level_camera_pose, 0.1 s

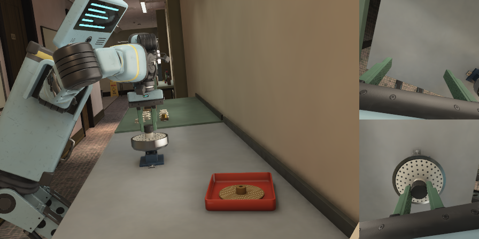R -124 214 1115, 0 100 -1, -98 -1 -19, 30. L -131 129 1468, 0 100 0, 27 0 -96, 110. Base. Camera 333, -2 17 98, 100 9 0
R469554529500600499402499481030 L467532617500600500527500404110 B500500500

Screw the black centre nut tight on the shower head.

R469554529500600499404501527000
